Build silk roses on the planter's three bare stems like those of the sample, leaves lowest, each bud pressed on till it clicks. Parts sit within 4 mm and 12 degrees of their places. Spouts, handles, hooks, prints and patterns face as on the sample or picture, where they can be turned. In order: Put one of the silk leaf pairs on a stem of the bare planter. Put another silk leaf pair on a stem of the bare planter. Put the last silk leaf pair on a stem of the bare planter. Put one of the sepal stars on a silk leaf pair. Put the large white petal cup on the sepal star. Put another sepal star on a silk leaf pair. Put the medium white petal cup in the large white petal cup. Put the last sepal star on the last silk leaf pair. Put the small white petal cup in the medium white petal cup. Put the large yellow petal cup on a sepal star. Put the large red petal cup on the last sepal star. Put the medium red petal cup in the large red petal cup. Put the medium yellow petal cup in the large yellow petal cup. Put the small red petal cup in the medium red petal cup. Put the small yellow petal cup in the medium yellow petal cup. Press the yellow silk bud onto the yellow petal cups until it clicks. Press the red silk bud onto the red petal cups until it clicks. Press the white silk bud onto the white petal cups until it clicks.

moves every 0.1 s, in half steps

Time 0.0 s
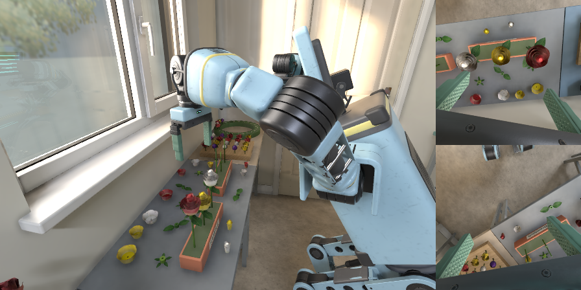C523 R565563473499600501443500418110e610531531 L484561388501600500443500418110e532521330

hold
R500496500e494504502 L500496500
R502486499e481512503 L500486500e498492497
R502476499e473512503 L502474499e498484497
R500464500e476502499 L502464499e499472498
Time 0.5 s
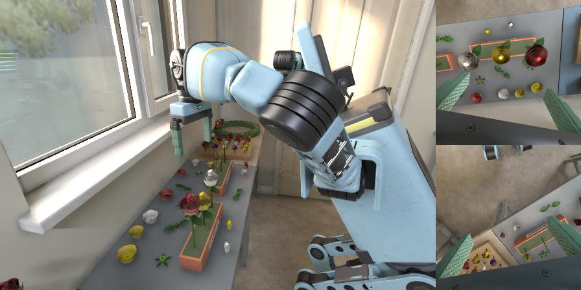C523 R565559473499600501443500418110e607533531 L484557388500600500443500418110e532519330

R500454500e478490495 L502452499501500502500e500464500
R502448499e480484491 L500446500e501460502
R502454499e486480492 L500454500e501460502
R500460500501500502500e492476495 L500460500e501462502
R500460500e496472493 L500460500e501462502
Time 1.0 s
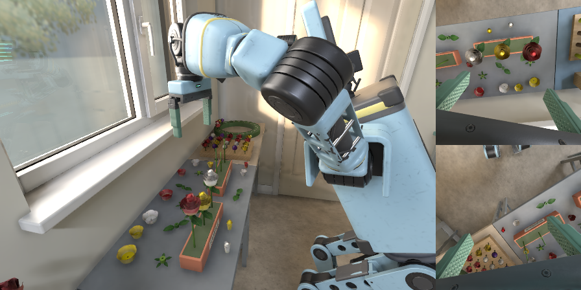C523 R565546473498600501443500418110e602528530 L484544388500600500442500418110e532509330

R500462500e498468494 L500460500e503462501
R500460500e504462495 L502460499e503460501
R500458500e504460495 L502458499e503460501
R502460499e507460496 L500460500e503460501
R502462499e507460496 L500460500e503458501
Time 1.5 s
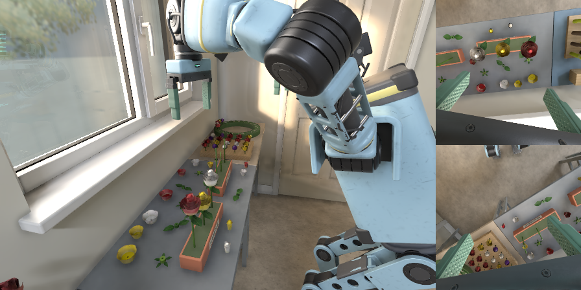C523 R565535473498600501443500418110e603518528 L484532388500600500443500418110e533498330

R500460500e507458496 L500458500e504456500
R500456500e507456493 L500456500e504454500
R500458500e507456493 L500458500e504454500
R500460500e510458494 L500460500e504454500
R498462501e510460494 L498464501e503454501
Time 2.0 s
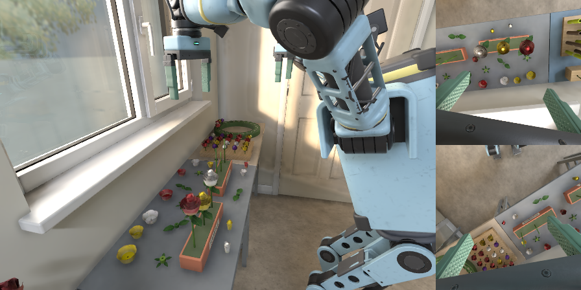C523 R565523472498600501443500418110e605506527 L484520388500600500442500418110e534485331

R497474502e512466497 L498476501e503456501
R497488502499500498500e511478498 L497488502e499470503
R497500502 L497502502499500498500e495492503
hold
R500498500
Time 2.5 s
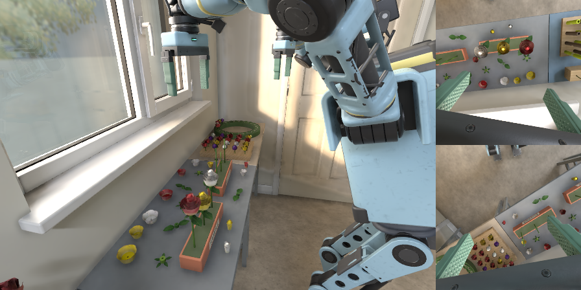C523 R564521473499600500443500418110e607502526 L484519388501600500442500418110e533479331

hold
L502496499
hold
L499498498
L500498496
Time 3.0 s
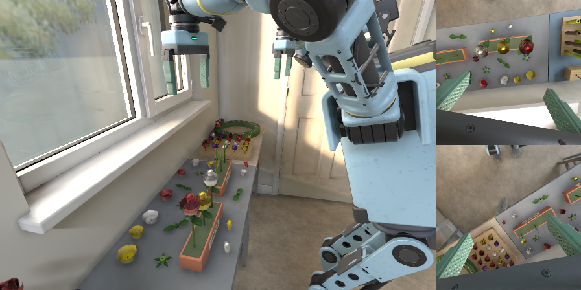C523 R565521473499600501443500418110e607502526 L484519388501600500442500418110e533479331

L499496491501498502500
L500494488
R500498500 L499494484504498502500
L500494481504498502500e513500480
L501492476505498504500e518496479
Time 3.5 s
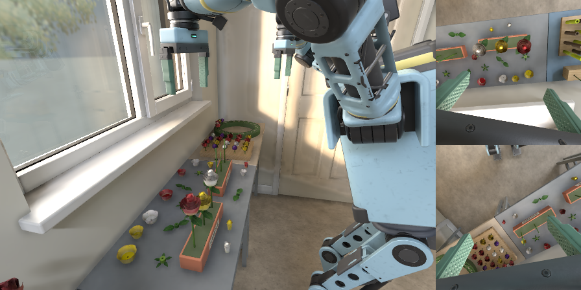C523 R565521473499600501443500418110e607502526 L483517384499600502444501417110e535480328

L502492473505498504500e517500475
L501494471507498503500e515508472
L500494469508498505500e519508469
L502496466508498505500e519510467
L504494465509498504500e521512466
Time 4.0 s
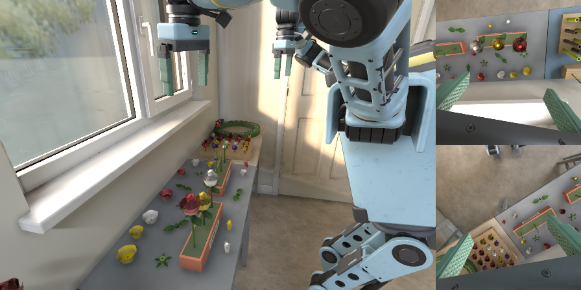C523 R565521473499600501443500418110e607502526 L484516375495599509445505416110e540482320

L504496465509498504500e520516464
L504500465509498504500e519520462
L504502465512498504500e522522460
L505506466512500504500e522526460
L506508468512500504500e520530461
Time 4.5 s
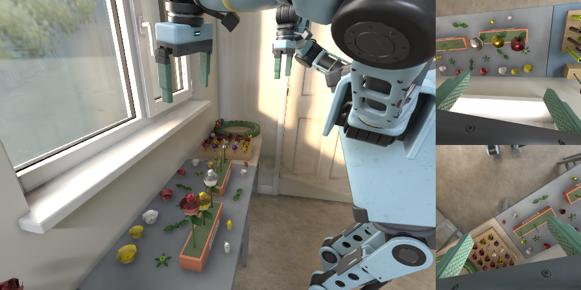C523 R565521473499600501443500418110e607502526 L485517366491598520446512417110e545487309

L506508472515502505500e519534462
L507512477515504505500e517538463
L506514480515504505500e514540465
L508516486517506504500e510542468
L507518493517508504500e508546471
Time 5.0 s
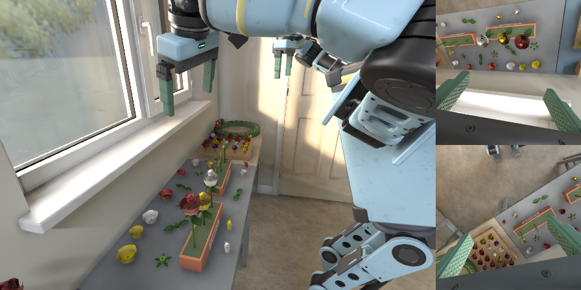C523 R565521473499600501443500418110e607501526 L487520360488593535442522422110e550498299

L507518500515508505500e504548476
L507518507516510507500e501550478
L507516515518512505500e497550481
L508516521518514505500e491550486
L509516530516516507500e487550491
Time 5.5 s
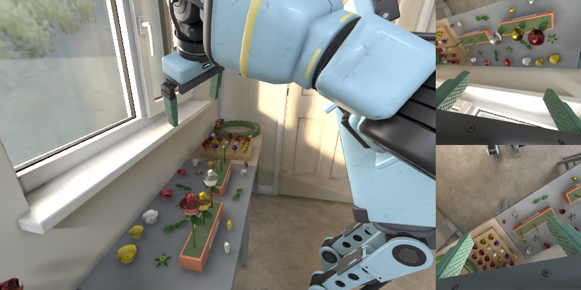C523 R565521473499600501443500418110e607501526 L489525364488585551432530433110e549512293

L511512536514518508500e483548496
L512508542515520509500e478548499
L514504548514522510500e476544503
L516500551512522511500e471534511
L518498555512522511500e469532515
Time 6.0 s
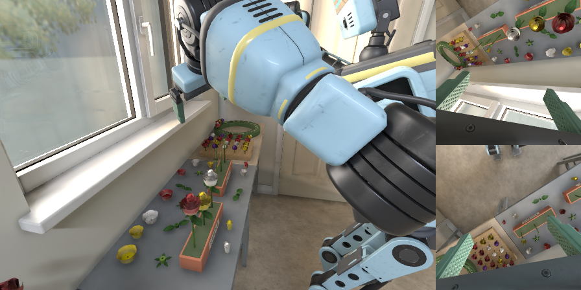C523 R565521473499600501443500418110e607502526 L492527376492577563418531452110e543524294

L520490558513522513500e469530515
L523490559510524512500e467524519
L523490559509524514500e463514521
L521492555505520511500
L519494549500516507500
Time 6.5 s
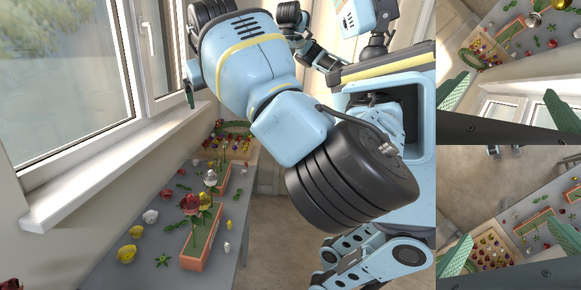C523 R565521473499600501443500418110e607501526 L498524392497571570407524472110e534530299

L512500542497512502500
L502506537492508498500
L492512529487502494500e461494536
L485518521482496490500e471474530
Re498498501 L480520513478490488500e480462524
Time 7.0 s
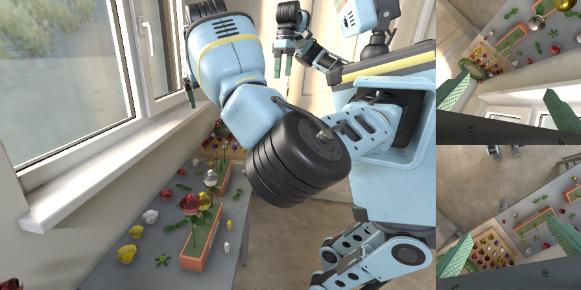C523 R565521473499600501443500418110e608501526 L497527400503579561407525472110e524529309

L475526506474486485500e478468528
Re498500501 L471522499473484487500e479470530
L470522493471482488500e479474530
Re498500501 L472518489472480489500e483472530
Re498500501 L474512488471478492500e488470526
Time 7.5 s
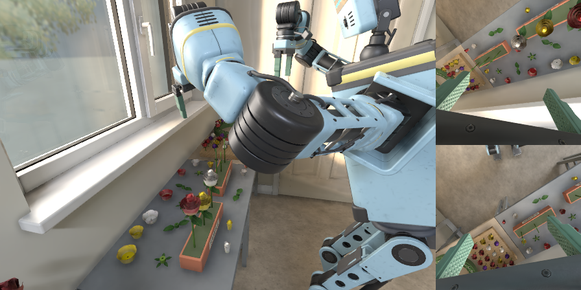C523 R565521473499600501443500418110e607501526 L489533399505592539417525450110e519521317

L476508484473480495500e490472525
L478506483475480497500e492476521
L478502481476480496500e496472519
L480498479477480498500e497470518
L483498480478482499500e500474514
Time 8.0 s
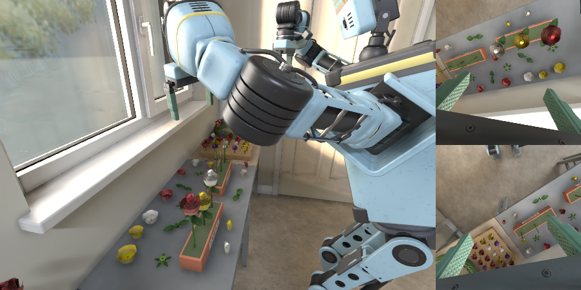C523 R565521473499600501443500418110e607502526 L484534394502598518429514431110e517513323

L486496481481484500500e500474514
L487494482484484501500e500480512
L488492484487486501500e500480512
L490496485488488500500e499486510
L491494486488490500500e499488510
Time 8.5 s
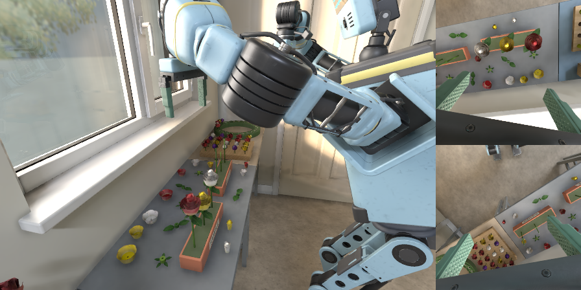C523 R565521473499600501443500418110e607501526 L480532389500600504439504421110e517508326

L494496487491492501500e500490507
L496496493494494502500e502492503
L497496495
L499498498498498501500
hold
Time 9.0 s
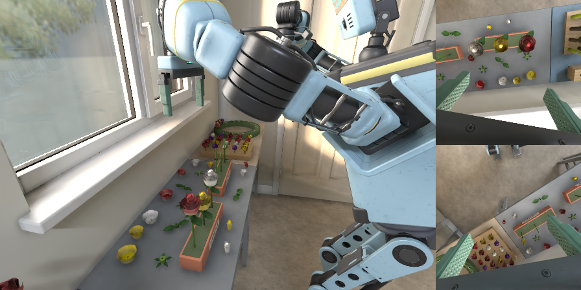C523 R565521473499600501443500418110e607502526 L479531388500600500443500418110e517506327

hold
hold
Re509486499
Re523466500
Re536454501
Re539446494
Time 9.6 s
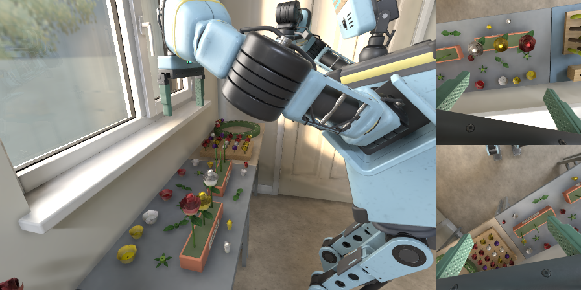C523 R565521473499600501443500418110e611496526 L479531388499600500443500418110e517506327

Re536448489
Re536450487
R498496501e537450484
Re535452480
Re533454477
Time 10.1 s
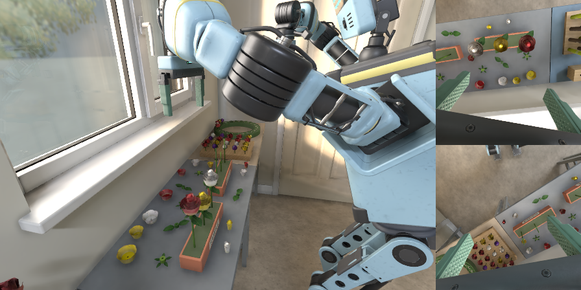C523 R565521473499600501443500418110e621482522 L479531388500600500443500418110e517506327

Re528460477
hold
hold
hold
L500500500
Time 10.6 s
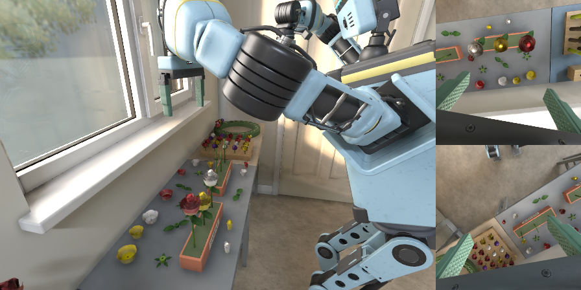C523 R565521473500600500443500418110e625477519 L479532388500600500443500418110e517506327

hold
B501499501
B509494508
B520487518
B532480528
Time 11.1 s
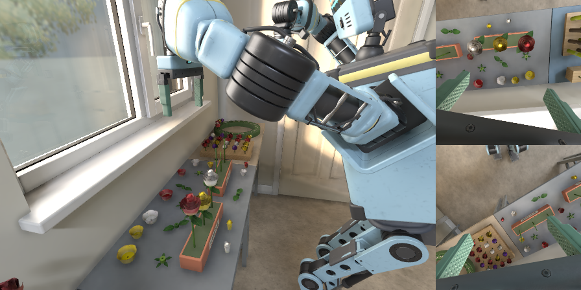C523 R561520476499600501446500416110e620477523 L478531387499600500446500416110e518506329

L495502510499500498500 B541474535
B546472538
B546471539
B541474535
B533480528
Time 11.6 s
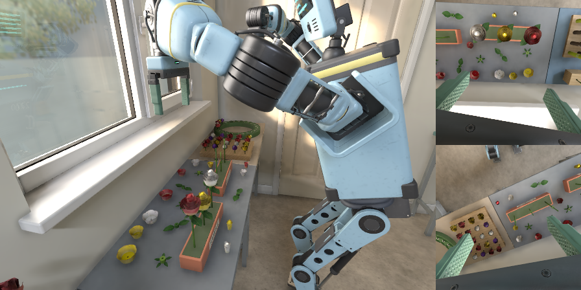C523 R539521492500600500458500409110e593477546 L470532393500600500458500409110e518506339

R504498495 B522487519
B509494509
hold
B499500500
B501499501
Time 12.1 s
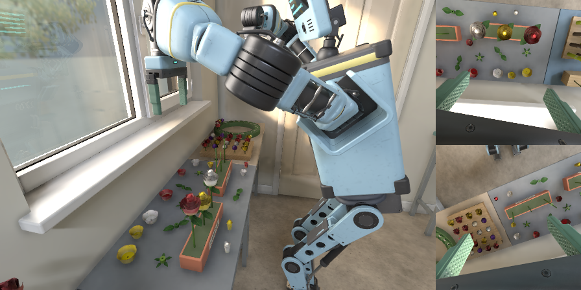C523 R536520493499600501460500408110e586477551 L470531392500600500460500408110e518506341

B503498502
B504498503
B505497504
B505497504
B505496505
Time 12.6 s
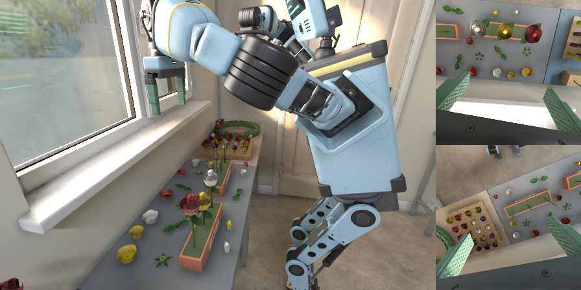C523 R534521494499600500461500408110e583477552 L468531393500600500461500408110e518506342

B506496505
B507495506
B508495506
B508495507
B508495507
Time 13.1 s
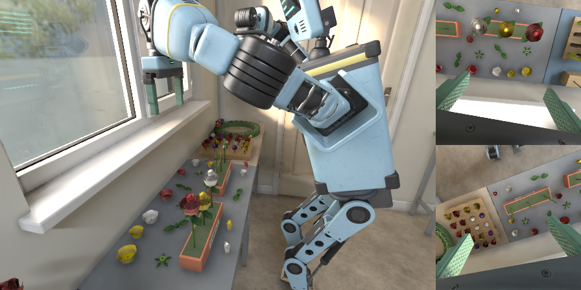C523 R530521497499600500464500407110e578477555 L467531394500600500463500407110e518506344

B508495507
B508495507
B508494508
B509494508
B509494508
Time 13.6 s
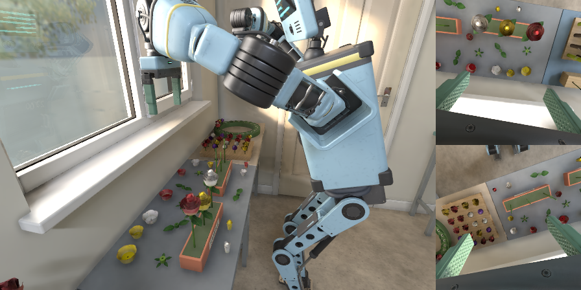C523 R525521499499600500466500406110e572477559 L466531394500600500466500406110e518506346

B509494508
B509494508
B509494507
B509494507
B508495507
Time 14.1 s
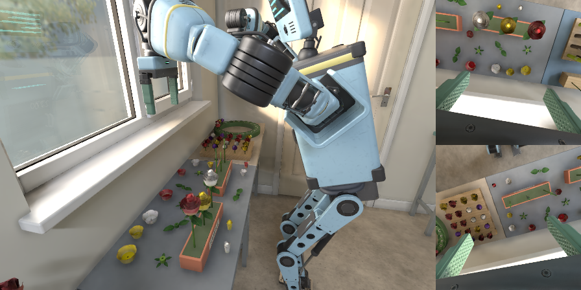C523 R521521501499600500469500405110e565477563 L464531395500600500469500405110e517506348

B508495507
B507495507
B507495506
B506496506
B506496505
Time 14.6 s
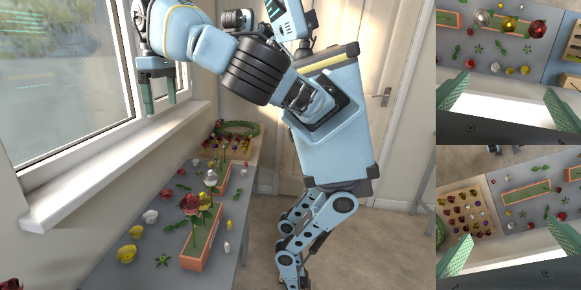C523 R517521503499600500471500404110e560477565 L463531395500600500471500404110e517506349

B506497505
B505497504
B504497504
B503498503
B502498502
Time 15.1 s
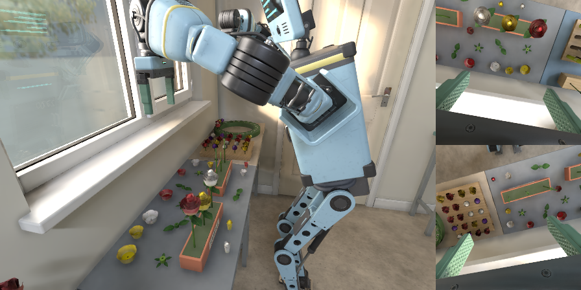C523 R514521504499600500473500404110e556477567 L462531395500600500472500404110e517506350

B502499501
hold
hold
hold
hold
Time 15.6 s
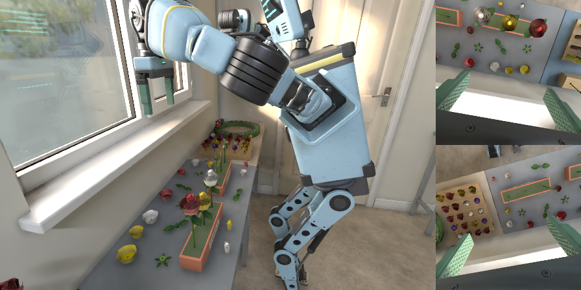C523 R514521504499600500473500404110e556477567 L461531395500600500473500404110e517506351

hold
hold
hold
hold
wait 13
R505518518 L499520503500496500500
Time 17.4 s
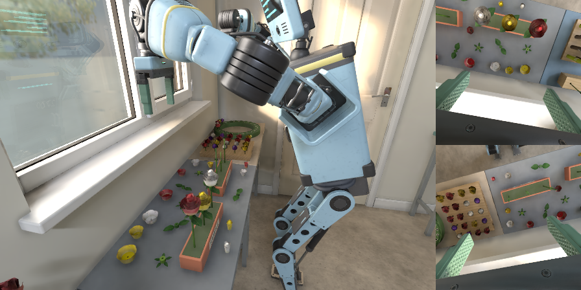C523 R514521504499600500473500404110e556477567 L461532395500600500473500404110e517506351

R509538537500502500484 L498542504500492500496
R513558558500506500500 L495572508500488500500
R517568572500506500471e527532566 L496594512500484500485
R520574577500506500500e534538569 L496606512500478500500
R520574577500506500468e534542566 L496606512501476502484e499530491
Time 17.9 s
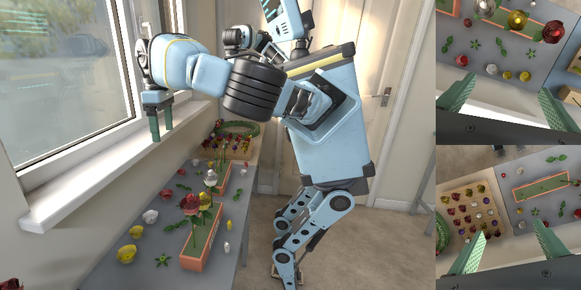C523 R518538522499600500468500405064e562485582 L460555398500600499488499401085e516513348

R520576577501508497500e534548566 L495612510500476500500e496530493
R520574577500508500479e538550561 L493610511500476500482e492528495
R517578576500508500500e541552557 L496610512502474499500e490528499
R518576578502506499500e546552554 L496610512503474501483e489528505
R519572575502506499500 L496608512501474502500e487528506
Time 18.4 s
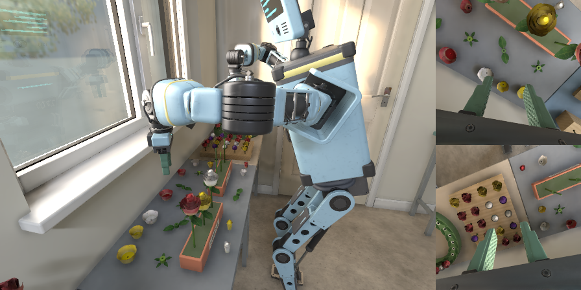C523 R524559543500600500462500408036e573499599 L459585401500600500513500401046e514521348

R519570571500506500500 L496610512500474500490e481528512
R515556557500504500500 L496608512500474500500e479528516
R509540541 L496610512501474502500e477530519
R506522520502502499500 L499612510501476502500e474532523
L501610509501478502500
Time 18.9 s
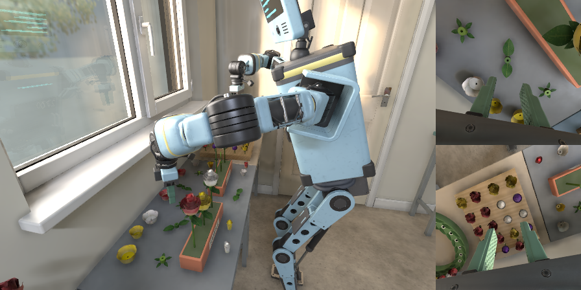C523 R527570554500600500459500409036e582509607 L458615404500600500536500407036e508529353

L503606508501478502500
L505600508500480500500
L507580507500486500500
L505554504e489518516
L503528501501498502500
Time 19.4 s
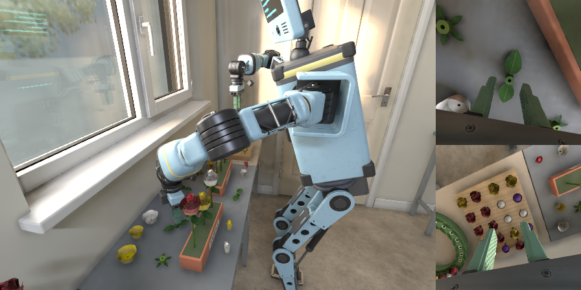C523 R527570554500600501459500409036e582508606 L459637406500600500548500412036e503539359

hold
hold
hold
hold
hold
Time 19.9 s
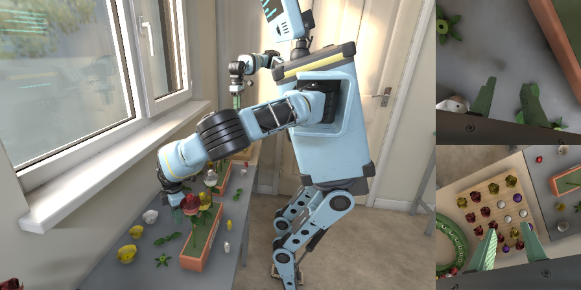C523 R527570554500600500459500409036e582508606 L459637406500600500548500412036e503539359

hold
hold
L494498483503500493500
L488498463508500486493
L484500444511500479500
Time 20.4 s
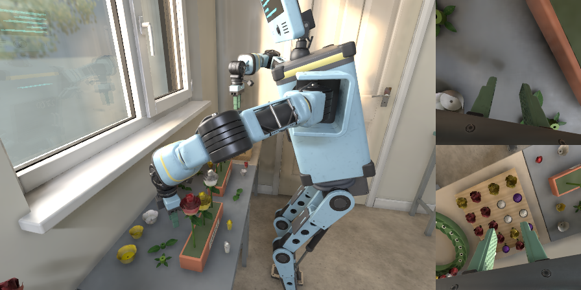C523 R527570554500600500459500409036e582508606 L458637400507600504548500412030e504539358

L480500435513500475491
L478498431513500473500
L481498436513502475500
L484498449512502481500
L489498460508500486500
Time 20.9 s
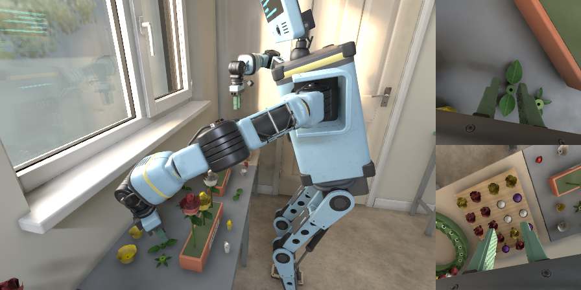C523 R527570553500600500459500409036e582508606 L453636384528595516548501412026e503546360

L493500478
L497500492
L499500498500502500500
L500500500
hold
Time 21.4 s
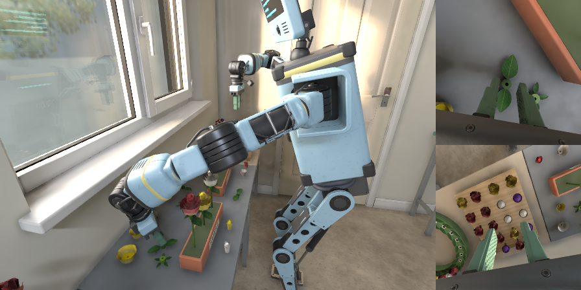C523 R527570554500600500459500409036e582508606 L452636382530594517547500412026e502547362

hold
hold
L498520501
L498540501e489518521
L500538500
L497520499500498500500
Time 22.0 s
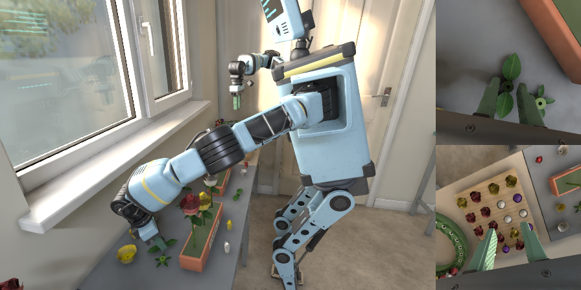C523 R527570554500600500459500409036e581509606 L452642383530594516547500412026e500550365

L500510500
L501506502
L500502500
hold
L500500500500500500486
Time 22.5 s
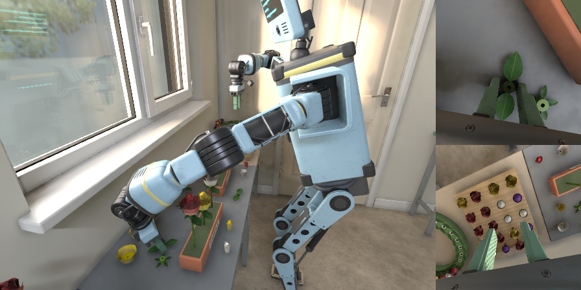C523 R527570554500600500459500409036e582509606 L452644383530594517548500412026e500551366

hold
hold
hold
L500498500
L501478502500504500496
L503454505500508500500
